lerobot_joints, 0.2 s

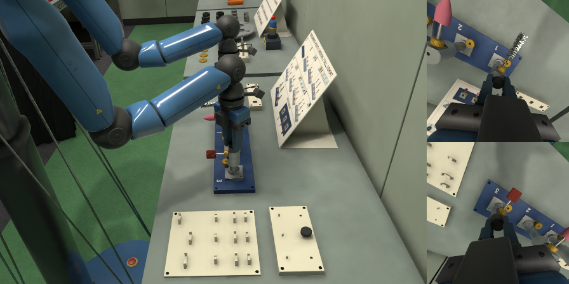R joints -16 10 96 0 -106 170, 481 -99 130, 1 0 -100, -45 89 -1, 24. L joints -7 19 87 0 -106 -170, 548 153 154, 0 -1 -100, -5 100 -1, 24. Torso joints 837. Base. Camera 257 -886 707, 17 80 -57, 97 -24 -5
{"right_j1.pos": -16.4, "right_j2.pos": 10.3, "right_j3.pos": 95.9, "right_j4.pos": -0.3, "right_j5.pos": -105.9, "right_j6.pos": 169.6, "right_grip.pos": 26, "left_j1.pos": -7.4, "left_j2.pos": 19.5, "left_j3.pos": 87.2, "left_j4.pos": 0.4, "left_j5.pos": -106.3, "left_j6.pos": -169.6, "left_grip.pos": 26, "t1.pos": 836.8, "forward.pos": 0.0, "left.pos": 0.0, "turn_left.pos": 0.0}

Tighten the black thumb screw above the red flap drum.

{"right_j1.pos": -16.3, "right_j2.pos": 10.4, "right_j3.pos": 95.8, "right_j4.pos": -0.1, "right_j5.pos": -106.0, "right_j6.pos": 169.5, "right_grip.pos": 42, "left_j1.pos": -7.4, "left_j2.pos": 19.5, "left_j3.pos": 87.1, "left_j4.pos": 0.4, "left_j5.pos": -106.4, "left_j6.pos": -169.5, "left_grip.pos": 42, "t1.pos": 836.7, "forward.pos": 0.1, "left.pos": 0.0, "turn_left.pos": 0.0}
